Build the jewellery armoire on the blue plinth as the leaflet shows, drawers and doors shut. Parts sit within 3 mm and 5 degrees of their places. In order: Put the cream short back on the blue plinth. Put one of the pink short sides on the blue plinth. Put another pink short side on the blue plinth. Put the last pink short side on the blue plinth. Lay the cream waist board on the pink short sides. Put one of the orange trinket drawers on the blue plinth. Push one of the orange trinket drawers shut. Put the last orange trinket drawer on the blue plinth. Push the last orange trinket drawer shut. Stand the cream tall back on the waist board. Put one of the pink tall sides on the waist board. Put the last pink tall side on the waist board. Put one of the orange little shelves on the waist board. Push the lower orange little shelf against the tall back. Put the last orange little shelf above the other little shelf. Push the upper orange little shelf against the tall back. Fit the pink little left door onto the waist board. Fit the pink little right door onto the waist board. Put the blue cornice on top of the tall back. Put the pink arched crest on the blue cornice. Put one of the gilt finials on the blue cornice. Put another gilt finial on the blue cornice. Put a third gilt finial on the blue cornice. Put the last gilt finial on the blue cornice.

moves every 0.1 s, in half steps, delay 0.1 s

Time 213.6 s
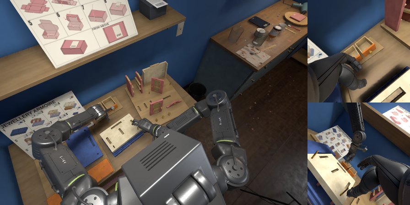C558 R487710336462589525424454546065t512500605i520579605m506579605r492534556l482533550e580646339 L429735362525596489558476422027t513481604i520441605m505441605r492466556l483467550e406645290

R610410548495462482500e614358453 L441524548528500539500t500501500i500499500m500499500
R610406548494460484500e613370437 L436526548530500540500
R608406548496458485500e602386428 L434526549528498539500
R607406549496458485500 L437528546527498537500
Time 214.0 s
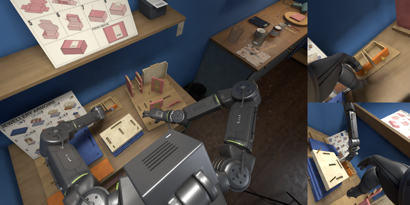C558 R503696344465592516413462530066t512500605i520579605m506579605r492534556l482533550e597623333 L419739370505600503560499420029t513481604i520440605m505440605r492466556l483467550e409649292

R607408549495458482500e597456424 L447532537523500531500
R609408550495460482500e594500429 L463536527518500524500
R612408547496462480500e587528436 L480530515
R613406546496468480500e573542446 L490518507507500508500
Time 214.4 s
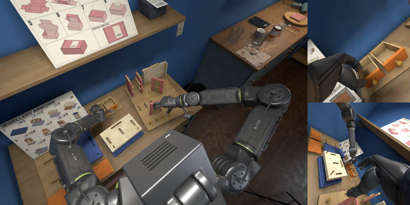C558 R519682351469595507406469511066t512500605i520579605m506579605r492534556l482533550e613613321 L410744377490598514559518421029t513481604i520440605m505440605r492466556l483467550e414656295

R611402540497476483500e559542452
R606396533496486485500e548536458
R600390526496498489500
R594386517495510491500
